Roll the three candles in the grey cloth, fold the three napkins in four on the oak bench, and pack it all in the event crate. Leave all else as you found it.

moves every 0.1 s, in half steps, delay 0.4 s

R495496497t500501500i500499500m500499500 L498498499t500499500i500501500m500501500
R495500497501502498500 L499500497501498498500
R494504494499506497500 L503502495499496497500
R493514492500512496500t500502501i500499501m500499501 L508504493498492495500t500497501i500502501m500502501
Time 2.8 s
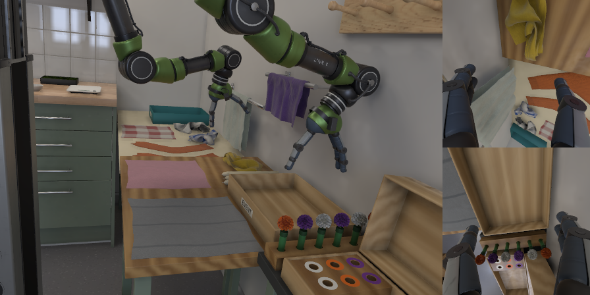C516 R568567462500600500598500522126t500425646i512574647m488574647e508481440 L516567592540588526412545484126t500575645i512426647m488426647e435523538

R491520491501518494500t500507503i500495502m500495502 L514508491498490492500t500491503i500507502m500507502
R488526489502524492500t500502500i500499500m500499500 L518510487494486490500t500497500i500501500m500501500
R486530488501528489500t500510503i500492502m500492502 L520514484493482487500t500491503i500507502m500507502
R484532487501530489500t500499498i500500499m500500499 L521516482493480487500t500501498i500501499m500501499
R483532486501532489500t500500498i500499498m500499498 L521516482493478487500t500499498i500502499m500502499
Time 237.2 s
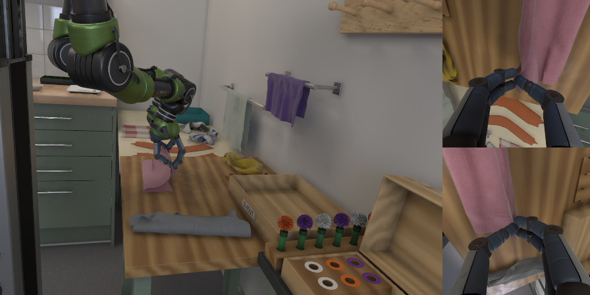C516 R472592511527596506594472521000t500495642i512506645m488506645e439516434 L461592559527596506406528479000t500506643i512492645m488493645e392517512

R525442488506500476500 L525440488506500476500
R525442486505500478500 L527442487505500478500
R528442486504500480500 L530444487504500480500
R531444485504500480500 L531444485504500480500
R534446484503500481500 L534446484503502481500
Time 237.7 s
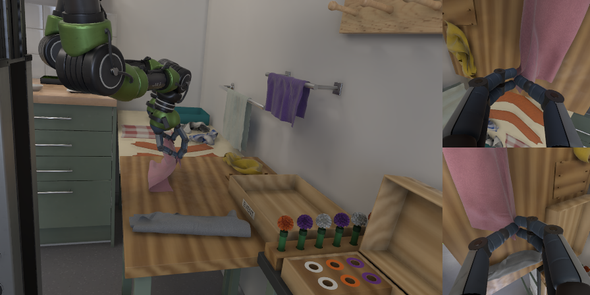C516 R476583509540591509589459520000t500495642i512506645m488506645e437517429 L464583558540591509411541480000t500506643i512492646m488493645e387516508

R537448481502500483500 L535446482504500484500
R540446481504500484500 L540446481503500486500
R544446478503500486500 L544446478503500486500
R545448474503500486500 L547446475503500486500
R548450474502500488500 L548448474503500486500
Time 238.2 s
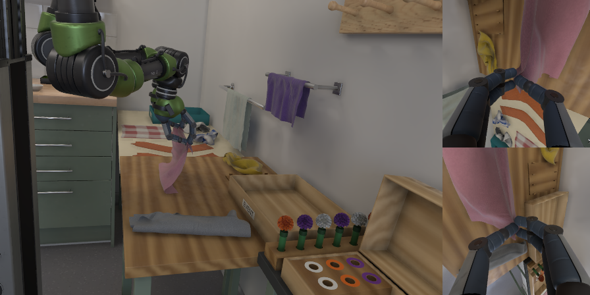C516 R483570507553584512582445518000t500495642i512506645m488506645e434518424 L472570555553584512418555481000t500505643i512492646m488493645e383515507

R551454473502500488500 L551452473502500488500
R551456473501500489500 L551458473501502489500
R553464474501500489500 L553464474503502490500
R552470476503500490500 L552470476503500490500
R552476476502500492500 L552476476502500492500
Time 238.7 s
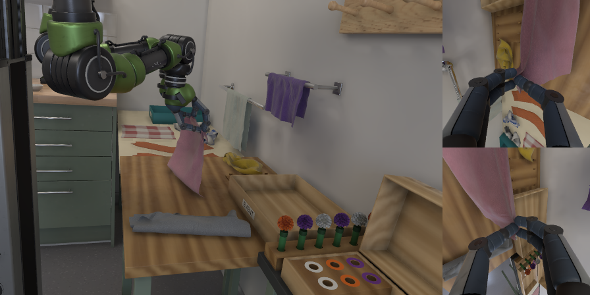C516 R493559502561578514576437517000t500495642i512506645m488506645e434518421 L482559550561578514424563483000t500505643i512492646m488493645e382515510

R551478477502500492500 L551478477500500491500
R547482480502500492500 L547482480
R543486482 L542486482501500494500
R533490486500502496500 L533492486
R524494490 L524494490
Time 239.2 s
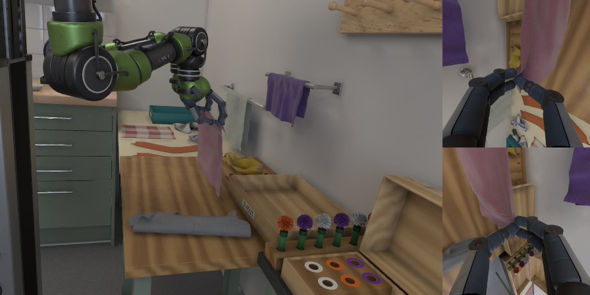C516 R505552496566573516571432516000t500495642i512506644m488506645e434518420 L494552545567573515429568484000t500505643i512492646m488493645e387517515

R513498493499500497500 L513496493
R505498496
hold
hold
hold
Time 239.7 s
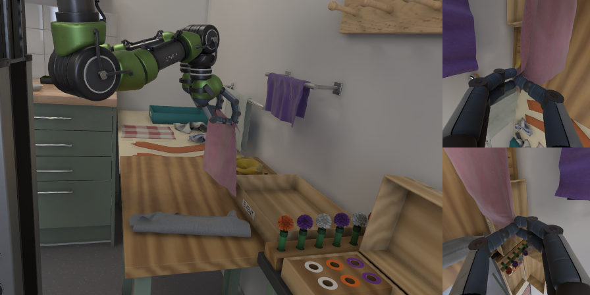C516 R514550493569571516569429515000t500495642i512506644m488506645e436518421 L502550542569571516431571484000t500505643i512492646m488493645e393518518

hold
hold
hold
hold
hold
